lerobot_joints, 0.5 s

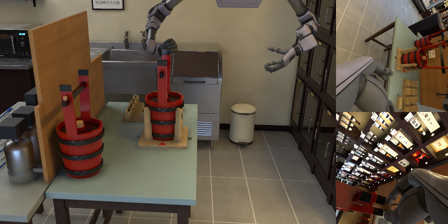R joints -29 50 95 -155 -50 125, 420 -376 417, 96 -23 16, 16 92 37, 0, tips 14 35 124, 21 57 125, 5 44 67, -11 40 59, -27 37 54. L joints -28 40 128 90 -60 55, 278 163 362, -30 -95 -8, -72 17 67, 96, tips 15 12 123, 26 -105 124, 5 -106 125, -16 -106 122, -40 -102 103. Torso joints 784. Base. Camera 2235 -170 795, -93 -10 -37, -11 99 0
{"right_j1.pos": -29.4, "right_j2.pos": 50.0, "right_j3.pos": 95.1, "right_j4.pos": -155.4, "right_j5.pos": -49.7, "right_j6.pos": 124.6, "right_grip.pos": 0, "right_thumb_x.pos": 14.0, "right_thumb_y.pos": 35.0, "right_thumb_z.pos": 123.7, "right_index_x.pos": 21.3, "right_index_y.pos": 56.7, "right_index_z.pos": 125.2, "right_middle_x.pos": 5.0, "right_middle_y.pos": 43.5, "right_middle_z.pos": 66.8, "right_ring_x.pos": -11.5, "right_ring_y.pos": 40.2, "right_ring_z.pos": 59.0, "right_little_x.pos": -26.9, "right_little_y.pos": 36.5, "right_little_z.pos": 54.3, "left_j1.pos": -27.9, "left_j2.pos": 39.9, "left_j3.pos": 127.9, "left_j4.pos": 89.7, "left_j5.pos": -60.0, "left_j6.pos": 55.0, "left_grip.pos": 100, "left_thumb_x.pos": 15.1, "left_thumb_y.pos": 12.0, "left_thumb_z.pos": 123.1, "left_index_x.pos": 25.9, "left_index_y.pos": -105.5, "left_index_z.pos": 124.4, "left_middle_x.pos": 5.0, "left_middle_y.pos": -106.2, "left_middle_z.pos": 125.3, "left_ring_x.pos": -16.1, "left_ring_y.pos": -106.3, "left_ring_z.pos": 121.7, "left_little_x.pos": -39.7, "left_little_y.pos": -102.1, "left_little_z.pos": 103.2, "t1.pos": 783.9, "forward.pos": 0.0, "left.pos": 0.0, "turn_left.pos": 0.0}

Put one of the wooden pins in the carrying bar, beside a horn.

{"right_j1.pos": -26.6, "right_j2.pos": 49.4, "right_j3.pos": 93.0, "right_j4.pos": -161.8, "right_j5.pos": -52.0, "right_j6.pos": 130.5, "right_grip.pos": 0, "right_thumb_x.pos": 16.0, "right_thumb_y.pos": 44.8, "right_thumb_z.pos": 120.7, "right_index_x.pos": 20.3, "right_index_y.pos": 46.9, "right_index_z.pos": 121.3, "right_middle_x.pos": 5.0, "right_middle_y.pos": 43.5, "right_middle_z.pos": 66.7, "right_ring_x.pos": -11.4, "right_ring_y.pos": 40.2, "right_ring_z.pos": 58.9, "right_little_x.pos": -27.1, "right_little_y.pos": 36.5, "right_little_z.pos": 55.0, "left_j1.pos": -27.9, "left_j2.pos": 39.9, "left_j3.pos": 127.9, "left_j4.pos": 89.8, "left_j5.pos": -60.0, "left_j6.pos": 55.0, "left_grip.pos": 100, "left_thumb_x.pos": 15.0, "left_thumb_y.pos": 12.0, "left_thumb_z.pos": 123.1, "left_index_x.pos": 25.9, "left_index_y.pos": -105.4, "left_index_z.pos": 124.4, "left_middle_x.pos": 5.0, "left_middle_y.pos": -106.2, "left_middle_z.pos": 125.3, "left_ring_x.pos": -16.1, "left_ring_y.pos": -106.3, "left_ring_z.pos": 121.7, "left_little_x.pos": -39.7, "left_little_y.pos": -102.0, "left_little_z.pos": 103.2, "t1.pos": 784.0, "forward.pos": 0.2, "left.pos": 0.0, "turn_left.pos": 0.0}
